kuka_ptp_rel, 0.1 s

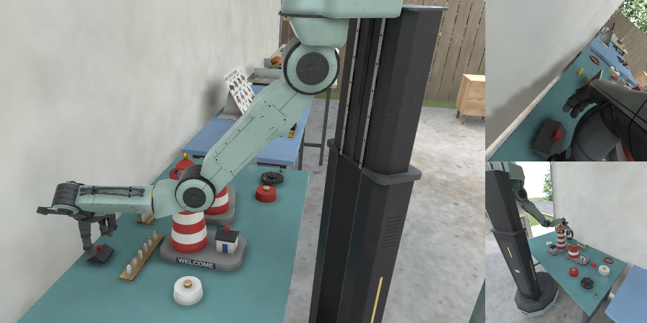R joints 20 33 56 -37 -94 96, 601 -317 67, 0 0 -100, -46 -89 0, 81, tips 20 6 148, 31 106 150, 8 106 150, -13 48 80. Torso joints 661. Base. Camera 475 758 810, -28 -86 -42, -95 30 1

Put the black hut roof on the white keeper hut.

PTP_REL {A1 0.03, A2 0.46, A3 -2.65, A4 0.03, A5 1.77, A6 1.29}
GRIP(81.4)
